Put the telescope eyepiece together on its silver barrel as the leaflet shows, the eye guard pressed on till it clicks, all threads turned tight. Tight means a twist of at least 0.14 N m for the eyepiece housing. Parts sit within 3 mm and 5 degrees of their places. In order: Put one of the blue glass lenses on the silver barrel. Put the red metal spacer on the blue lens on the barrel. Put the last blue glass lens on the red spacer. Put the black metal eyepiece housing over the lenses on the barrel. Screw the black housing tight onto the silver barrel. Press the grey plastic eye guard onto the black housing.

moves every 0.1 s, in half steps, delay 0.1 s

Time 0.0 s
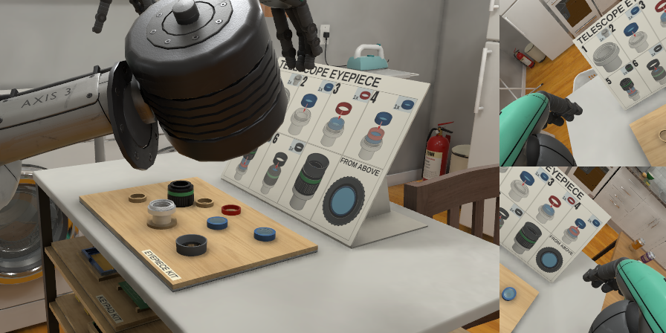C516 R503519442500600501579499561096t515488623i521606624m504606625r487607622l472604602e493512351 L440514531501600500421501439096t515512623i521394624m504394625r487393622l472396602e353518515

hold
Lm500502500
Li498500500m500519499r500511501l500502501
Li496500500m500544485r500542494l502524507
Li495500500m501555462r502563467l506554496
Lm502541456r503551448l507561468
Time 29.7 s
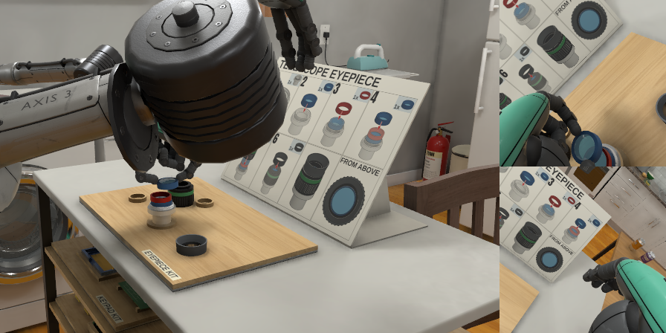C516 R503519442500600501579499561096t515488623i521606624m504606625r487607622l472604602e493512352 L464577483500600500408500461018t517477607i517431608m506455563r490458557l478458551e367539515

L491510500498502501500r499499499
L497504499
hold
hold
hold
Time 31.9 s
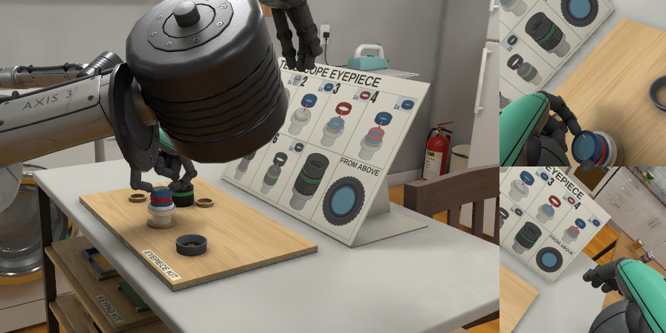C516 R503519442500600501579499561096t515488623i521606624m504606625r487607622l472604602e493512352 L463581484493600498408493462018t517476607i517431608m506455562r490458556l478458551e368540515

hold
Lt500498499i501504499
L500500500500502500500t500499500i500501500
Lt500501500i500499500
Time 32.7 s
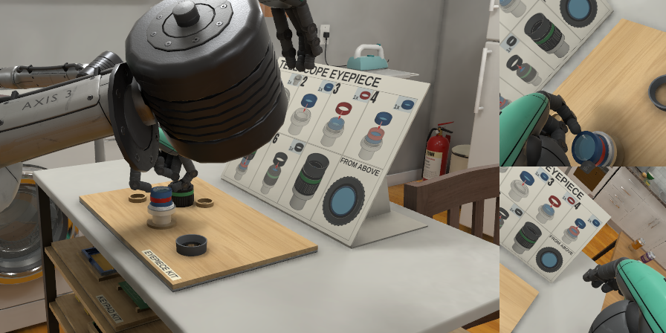C516 R503519442500600501579499561096t515488623i521606624m504606625r487607622l472604602e493512352 L463581484493600498408493462023t517479607i517428608m506455562r490458556l478458551e368540515

L500496500m500502507r500502506l501502505
L500486500500498500500t499503500m500502508r500501505l500501503
L501474502501494497500i500498500m500500506r500500503l501502505
L504470523501490497500m500499504r500500502
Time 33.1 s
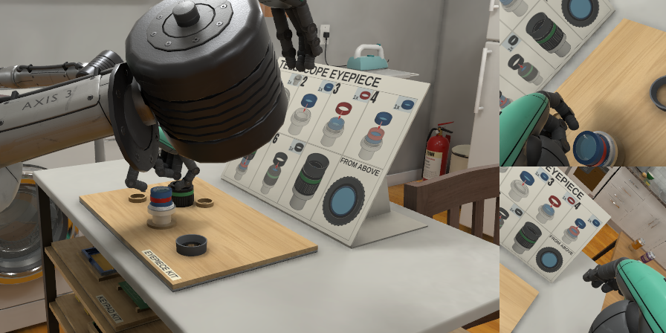C516 R503519442500600501579499561096t515488623i521606624m504606625r487607622l472604602e493512352 L463579484494600498408493461030t516485607i516422608m506458570r490460561l478459555e368539515

L510474550501488497500m500499503r500500502
L514488575503486496500r500500502l500500502
L519498586502484495500r500500502
L517508580502484495500r500500502
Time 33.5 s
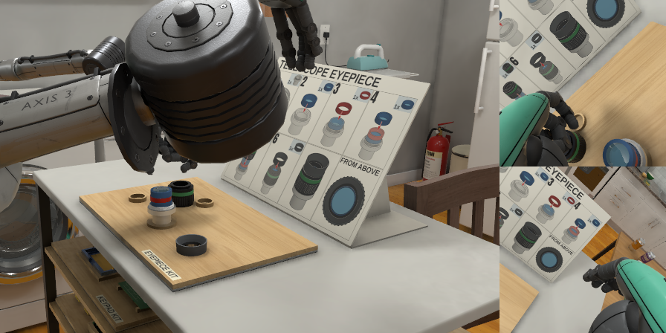C516 R503519442500600501579499561096t515488623i521606624m504606625r487607622l472604602e493512352 L466575496496600499412496452030t516484607i516422608m506457574r490460564l478461559e366539516

L514514566503486496500r500500502
L508520543503490496500
L504518523503492496500
L500512509
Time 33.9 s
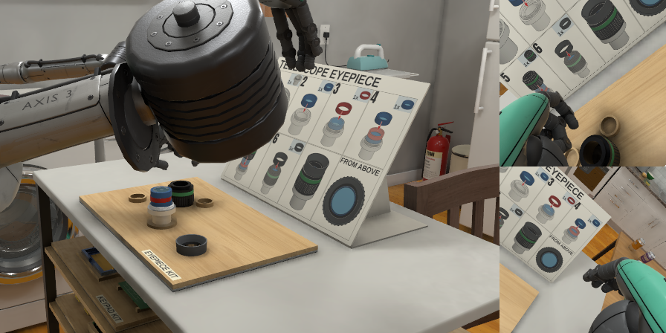C516 R503519442500600501579499561096t515488623i521606624m504606625r487607622l472604602e493512352 L468578508499600499417499444030t516484607i516422608m506457574r490460566l478460559e365540516

hold
hold
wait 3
Lt501502504i500497505m500500504
Lt502509512i501488514m499495523
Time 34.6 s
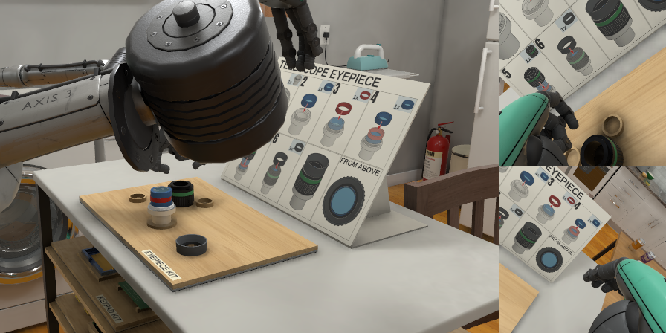C516 R503519442500600501579499561096t515488623i521606624m504606625r487607622l472604602e493512352 L468579509500600500418500443030t516484607i516421608m506457574r490460566l478460559e365541516

Lt501518516i502479516m499472544
Lt498523511i504478509m500448543
Lt501518504i506490503m501445526
Lt500509500i506496500m502467506
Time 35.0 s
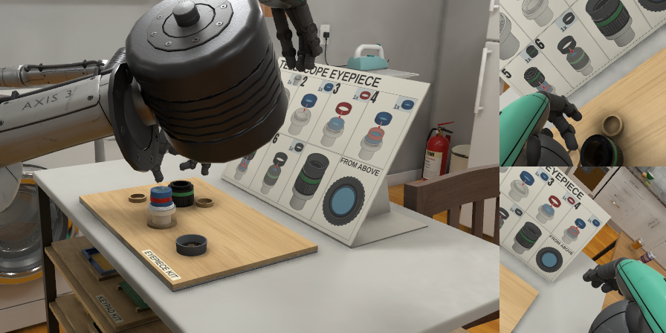C516 R503519442500600501579499561096t515488623i521606624m504606625r487607622l472604602e493512352 L468579509500600500418500443083t516506624i519397624m505419623r490460566l478460559e365541516

Lt499504499i504498500m501484500
hold
hold
hold
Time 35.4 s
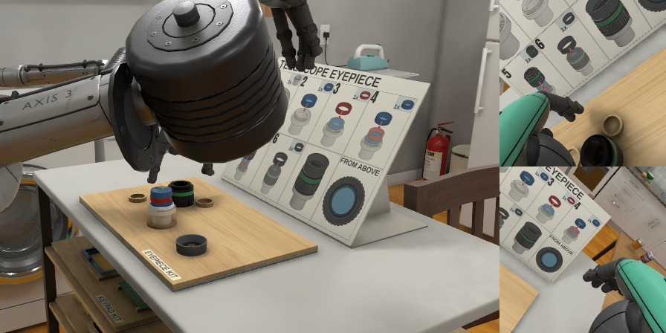C516 R503519442500600501579499561096t515488623i521606624m504606625r487607622l472604602e493512352 L468579509500600500418500443096t515512623i524394624m506394625r490460566l478460559e365541516

Rm500499500
Ri498500500m500488501r500494501l500499500
Ri496500500m500457488r500467498l502482507
Ri495500500m502442464r502439474l505451500
Rm502457455r502445453l507438474
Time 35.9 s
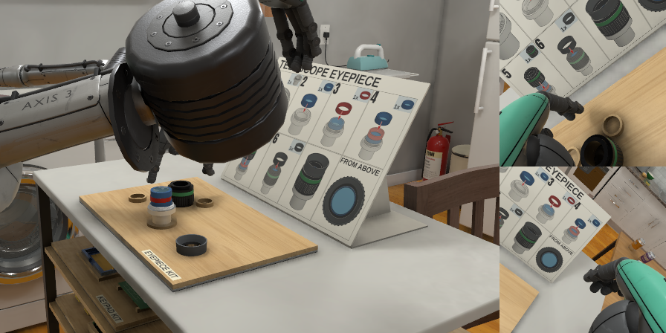C516 R503519442500600501579499561087t515488623i518605624m504575620r487584622l473593607e493512352 L468579509500600500418500443096t515512623i524394624m506394625r490460566l478460559e365541516

Ri498500500m502481466r504470452l505457454
Rr502493474l503486462
Rm500498493r500499492l501500481
Rm500500495r500500495l501501493
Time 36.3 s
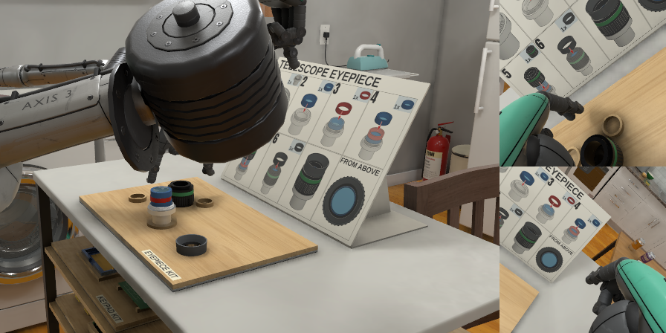C516 R503519442500600501579499561072t515488623i515605624m506544578r490539571l478539565e493512352 L468579509500600500418500443096t515512623i524394624m506394625r490460566l478460559e365541516

Rr500501495
hold
hold
hold
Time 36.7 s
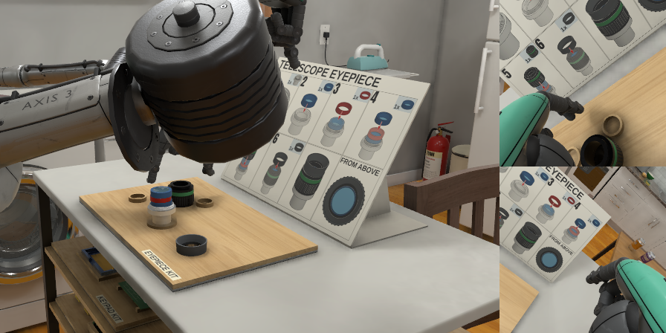C516 R503519442500600501579499561072t515488623i515605624m506544574r490540566l479539560e493512352 L468579509500600500418500443096t515512623i524394624m506394625r490460566l478460559e365541516

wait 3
L498502501t500491502i500503501m500503500
L499506503t500485502i500508501m500509500
L499510503t500483501i500511501m500512500
L500514500t500488500i500512500m500512500e498498501
L499518498t500496500i500511500m500512500
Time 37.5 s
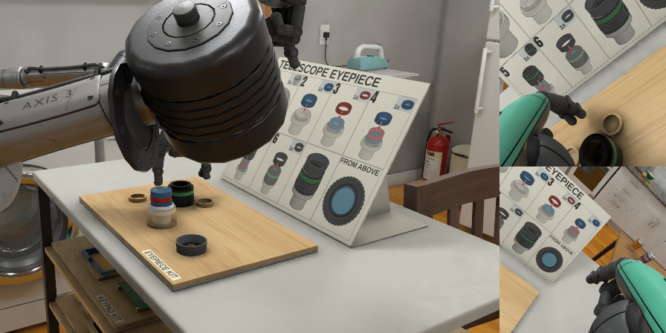C516 R503519442500600501579499561072t515488623i515605624m506544574r490540566l479539560e493512352 L468581509500600500418500443074t515495624i524406625m506406625r490460566l478460559e365541516

L499520498t500498500i500505500m500505500
L500518500i500505500m500504500
L500512500m500502500
hold
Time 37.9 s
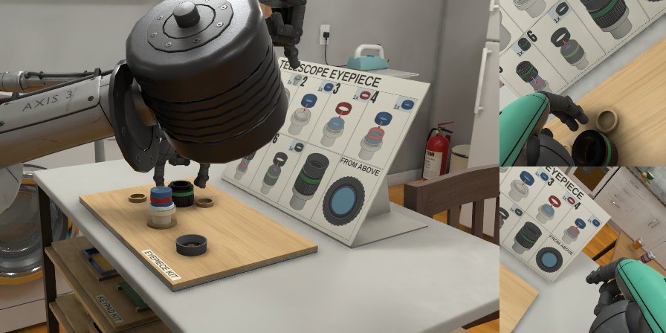C516 R503519442500600501579499561072t515488623i515605624m506544574r490540566l479539560e493512352 L468585509500600500418500443064t515493624i524414625m506413625r490460566l478460559e365542516

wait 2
Rt500505501i500495501 L500498500500502500500t500495500i500505500m500505500
Rt500511502i500490502
Rt500511501i500488501 Li500505500m500505500
Rt500513500i500487500 Lt499496500i500505500m500505500
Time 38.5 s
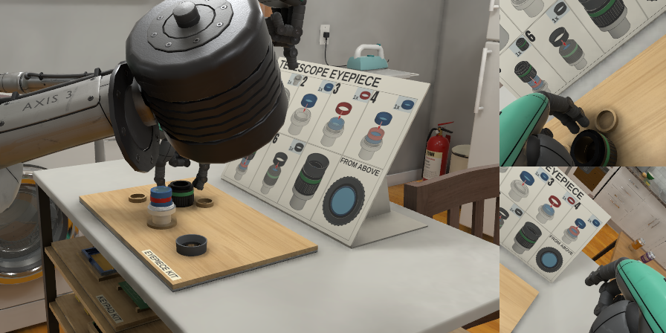C516 R503519442500600501579499561060t515495625i516598625m506544574r490540566l479539560e493512352 L468585509500600500417500444055t516489624i524419625m506418625r490460566l478460559e365542516

Rt500510500i500489500 Lt499496500i500505500m500505500
Rt500504500i500495500 Lt500496500i500505500m500505500
Rt500501500 Lt500496500i500505500m500505500
Rt500506500i500495500r500500499l500500499 Lt500496500i500505500m500505500
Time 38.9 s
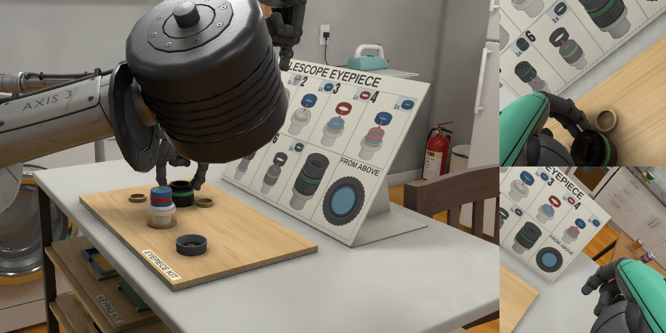C516 R503519442500600501579499561044t515506625i516586625m506544574r490540566l479539560e493512352 L468585509500600500417500444046t515485624i524424625m506424625r490460566l478460559e365542516

Rt500501500i500499500r499500500l500499500 Lt500497500i500501500m500501500
R498500501501500502500t500503500i500496500 Lt501489498i499504499m500504498r500500498l501500498
R495508507506496506500t499500500i500502500 L499500498500498500500t502481496i499507498m500507497r500500497
R491518517510492513500t500501500 Lt502479496i499509498m500509497l501500497
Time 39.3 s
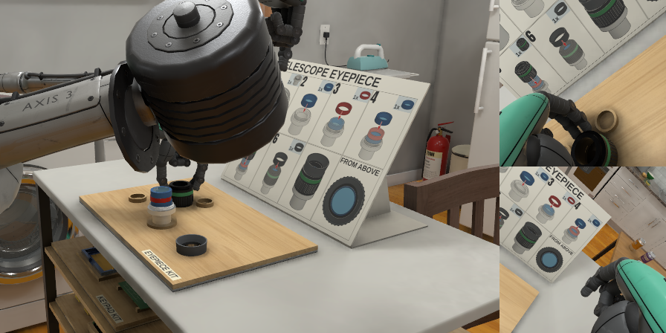C516 R502520443498600502578500562040t515509625i516583626m506544574r490540566l479539560e493513351 L468585509500600500418500443042t515483624i524426625m506425625r490460564l479460558e365542516

R488534523516488521500r501500500 L500500500t501480496i499511498m500511497r500500497
R485548531522486527500 L500498500500498500500r500500497l501500498
R482566538524486530500 L500488500500490500500l500500498
R481578543522484531500 L500476500500480500500r500500497l500500498
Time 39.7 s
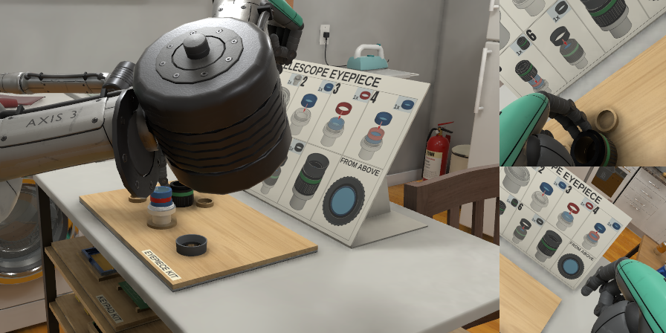C516 R499528448482598513573504569040t515509625i516585626m506544574r490540566l479539560e495521349 L468585509500600500419500442042t515482624i524426625m506426625r490460561l479460556e365542516

R482584545522484531500 L500464496500470500500
R482588545524486530500 L499454489501460502500r500499497l500499498
R481590543524486530500 L496444477501452502500
R481590540524484530500 L494440464501444502500e555472487
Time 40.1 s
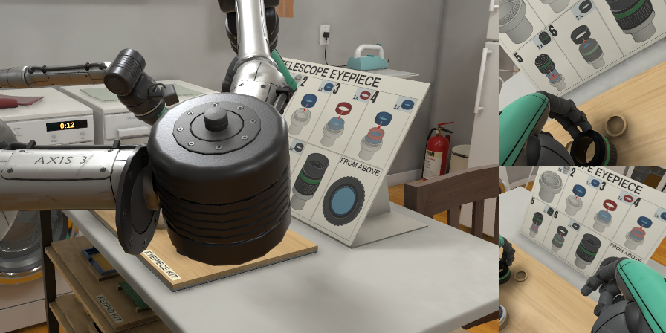C516 R493548460456586526561508578040t515509625i516585626m506544574r491540566l479539560e496535347 L468575506500600500439500421042t515483624i524426625m506426625r490459558l478459553e372539515

R480590539524484530500 L490446450501442502500r500499498l500499498e565472482
R479590540524486530500 L489456440501442502500e570466477
R475590542524486530500 L487470432501442502500e569454472
R471584542524486530500 L487480432501442502500r500498499e565438468
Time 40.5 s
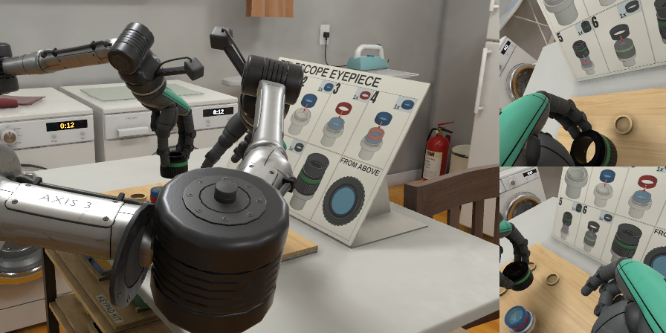C516 R489564467438571532552507585040t515509625i516585626m506544574r491540566l479539560e494549349 L466566496501600500473500404042t515483624i524426625m506426625r490459556l478459551e385531510

R471574535524486530500 L489492440501446502500e554428465
R472560527523486528500 L489502451501454502500e542430465
R476538518520488523500 L491508468499464503500e532452471
R479526512514492517500 L495512482499474503500e521478481
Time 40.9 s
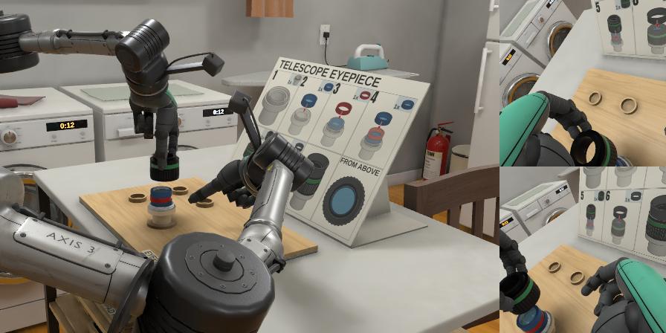C516 R482578474421551534541502591040t515509625i516585626m506544574r491540566l479539560e490563354 L464566484501600501509501400042t515483624i524426625m506426625r490457556l478458551e395518504

R488512507508496509500 L499508494498486501500e514488488
hold
hold
R500498500500500500500 L497500499500500500500
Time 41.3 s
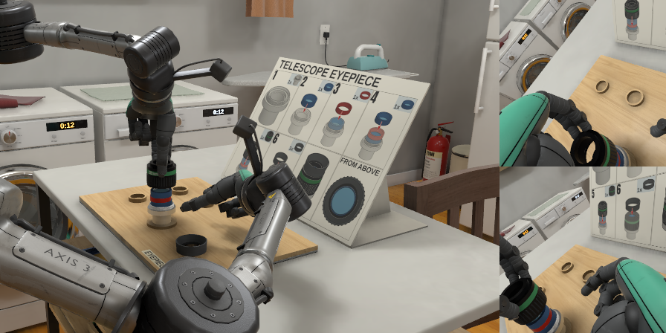C516 R480580476417544534538500592040t515509625i516585626m506544574r491540566l479539560e489565355 L464567483500600500518500402042t515483624i524426625m506426625r490457556l478458551e396517502

R500498500
hold
hold
L501502497
L502504495e503492496
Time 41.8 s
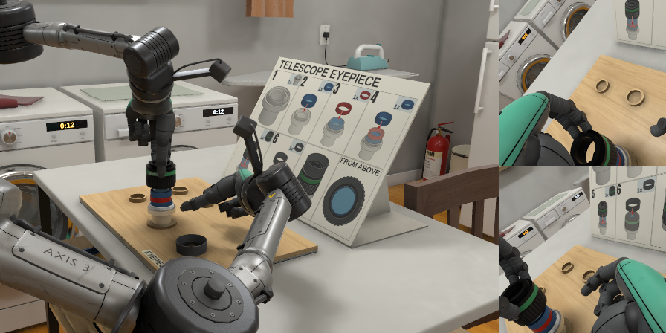C516 R480580476417544534538500592040t515509625i516585626m506544574r491540566l479539560e489565355 L463567483500600500518500402042t515483624i524426625m506426625r490457556l478458551e396517502

L501508497e502484495
L500508500e498484497
L500510500e499492498
L497510499e503494496
